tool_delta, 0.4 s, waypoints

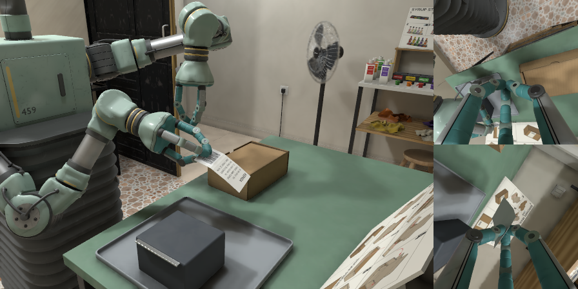R -26 283 650, 89 28 -37, 26 -96 -11, 0, tips 0 -9 146, 5 3 147, -6 3 146. L -61 268 822, -8 99 -11, 49 14 86, 0, tips 0 8 146, 7 -3 147, -6 -3 147. Base. Camera 454, 0 38 93, 100 -1 0

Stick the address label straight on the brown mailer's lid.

R502500499500500500503t500511493i482490488m515492489 L501502500500500500500t500497499i496503497m504502497 B470589460
